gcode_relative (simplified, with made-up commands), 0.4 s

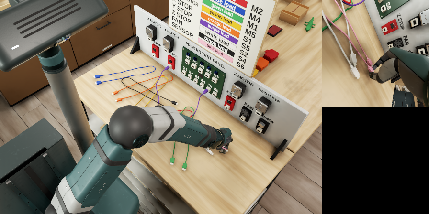R 202 587 14, 32 6 -94, -17 98 1, 1, tips 15 36 123, 16 59 124, 6 44 72. Base. Camera 420 3 1009, -43 44 -78, 72 69 -1

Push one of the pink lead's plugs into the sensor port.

G91 G1 X0.0 Y0.0 Z0.0 A0.0 B0.0 C0.0 S0.0
M100 (thumb) 0.1 1.2 -0.1
M100 (index) 0.7 -1.7 0.1
M100 (middle) 0.1 0.1 -3.9
